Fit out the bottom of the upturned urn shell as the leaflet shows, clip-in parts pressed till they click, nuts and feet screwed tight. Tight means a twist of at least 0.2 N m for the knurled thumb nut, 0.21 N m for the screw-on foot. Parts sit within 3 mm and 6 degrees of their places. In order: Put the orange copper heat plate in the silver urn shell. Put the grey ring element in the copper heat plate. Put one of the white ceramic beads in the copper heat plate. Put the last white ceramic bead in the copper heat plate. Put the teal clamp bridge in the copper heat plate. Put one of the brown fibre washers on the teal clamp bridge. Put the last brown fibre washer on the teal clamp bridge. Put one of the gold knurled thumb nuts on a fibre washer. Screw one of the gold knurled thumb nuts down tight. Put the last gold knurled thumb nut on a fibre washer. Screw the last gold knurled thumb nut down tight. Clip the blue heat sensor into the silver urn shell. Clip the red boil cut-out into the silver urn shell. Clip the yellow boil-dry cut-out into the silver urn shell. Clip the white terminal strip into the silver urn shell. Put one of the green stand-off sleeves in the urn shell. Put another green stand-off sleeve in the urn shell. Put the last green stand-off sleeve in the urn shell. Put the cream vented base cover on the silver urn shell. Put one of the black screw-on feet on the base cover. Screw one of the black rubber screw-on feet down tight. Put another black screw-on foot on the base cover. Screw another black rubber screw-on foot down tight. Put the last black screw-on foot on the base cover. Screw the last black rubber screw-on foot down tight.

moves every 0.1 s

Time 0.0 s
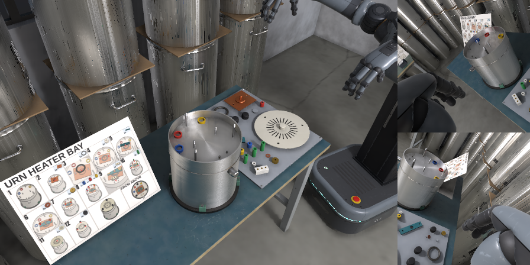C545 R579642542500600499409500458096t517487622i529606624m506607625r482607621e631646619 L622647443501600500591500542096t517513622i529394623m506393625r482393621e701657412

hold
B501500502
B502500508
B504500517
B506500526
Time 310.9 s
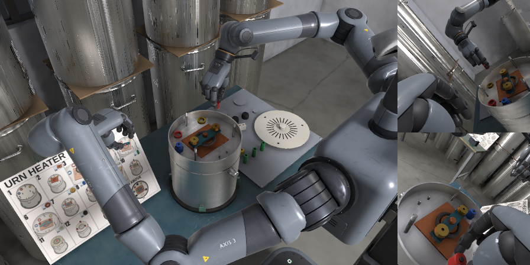C545 R513676456500600500441500419005t516531623i525559625m506545563r486543556e613625486 L452660400518594529450535420020t517471623i525435625m506435624r486434621e488667321

R455496472500486501500
R454498474500487501500e442506471
R454501474500487501500e444505463
R460511477500488501500e450509461
R468521482501491501500
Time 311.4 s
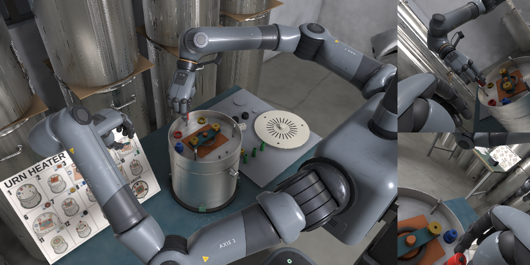C545 R489677442500600499464499407005t516531623i525559625m506545563r486543556e582629469 L452660400518594529450535420020t517471623i525435625m506435624r486434621e488667321

R482523491501495501500
R495519497
R500511501
hold
hold
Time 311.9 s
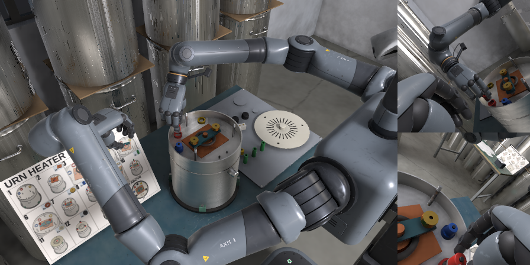C545 R484685439500600500468500405005t516531623i525559625m506545563r486543556e577634463 L452660400518594529450535420020t517471623i525435625m506435624r486434621e488667321

hold
R500500501
R501502501
R501504501
R500506500
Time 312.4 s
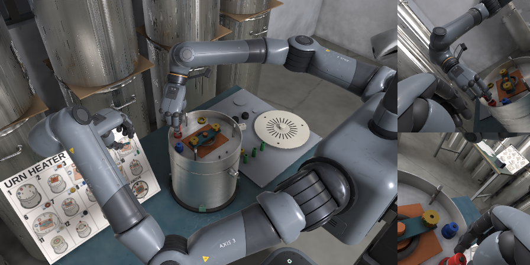C545 R484686439500600500468500405005t516531623i525559625m506545563r486543556e577635464 L452660400518594529450535420020t517471623i525435625m506435624r486434621e488667321

R500506500
R500506500
R500505500
R500505500
R500505500
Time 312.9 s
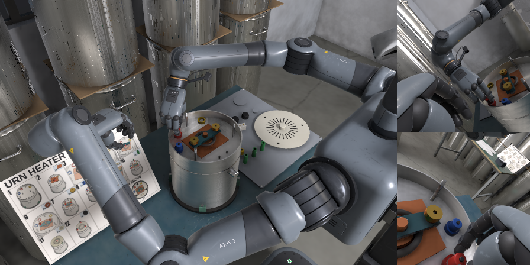C545 R484689439500600500468500405005t516531623i525559625m506545563r486543556e577636464 L452660400518594529450535420020t517471623i525435625m506435624r486434621e488667321

R500506500
R501506500
R501506500
Rt506518494
R500505501500500499500
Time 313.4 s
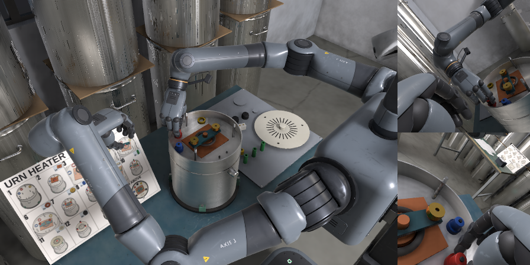C545 R484691439499600500468500405005t516531623i525559625m506545563r486543556e577637464 L452660400518594529450535420020t517471623i525435625m506435624r486434621e488667321

hold
hold
R500503501
R500501500t505514496i499486495
R500501500t502505499i500495499
Rt500499500i500501500
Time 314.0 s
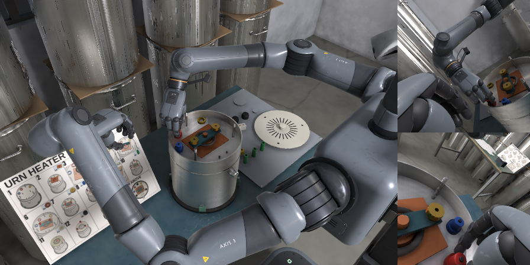C545 R484691439500600500468500405007t516530623i525561625m506545563r486543556e576637463 L452660400518594529450535420020t517471623i525435625m506435624r486434621e488667321

Rt500499500i500501500
Rt500498500i500502500
Rt500498500i500502500
Rt500496500i500503500
Rt500497500i500503499
Rt500499500m500500501r500499501
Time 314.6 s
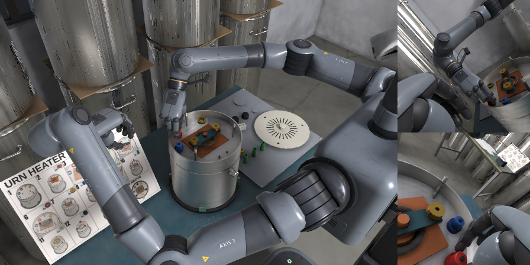C545 R484691439500600500468500405012t516526623i525564625m506545563r486543556e576637463 L452660400518594529450535420020t517471623i525435625m506435624r486434621e488667321

Ri500502500m500499505r500499505
R500498500m500500506r500497506
R500489500m500500506r500498507
R501478500t500497500i500503500m500500506r500499505e500486500
R501466500500501500500m500499505r500500504
